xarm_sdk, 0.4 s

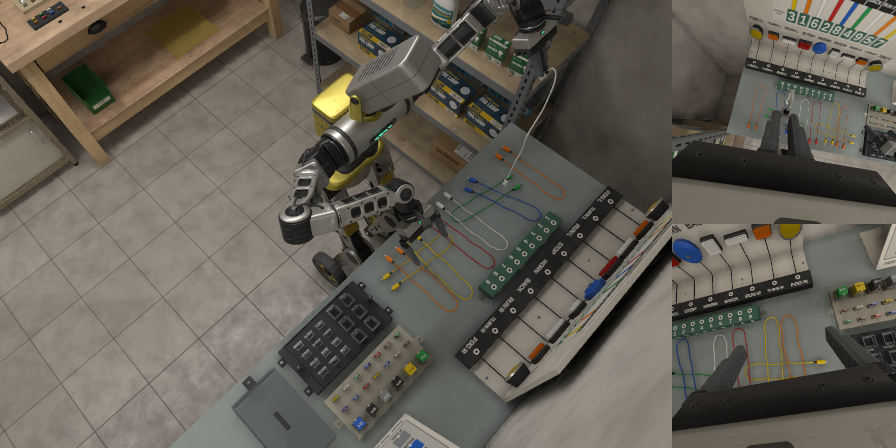R 451 -170 1110, 62 0 -79, 0 -100 0, 110. L 396 289 1415, 53 0 -85, 0 -100 0, 12. Base. Camera 726 -736 2469, -34 29 -89, 71 70 -5
right.set_servo_cartesian([451.5, -170.0, 1109.8, -179.9, -38.2, -0.3])
right.set_gripper_position(850)
left.set_servo_cartesian([395.8, 289.0, 1414.8, -180.0, -31.9, -0.1])
left.set_gripper_position(91)
base.move(0.0, 0.0, 0.0)

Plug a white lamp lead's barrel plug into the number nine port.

left.set_servo_cartesian([395.7, 288.9, 1414.9, -180.0, -31.9, -0.1])
left.set_gripper_position(0)
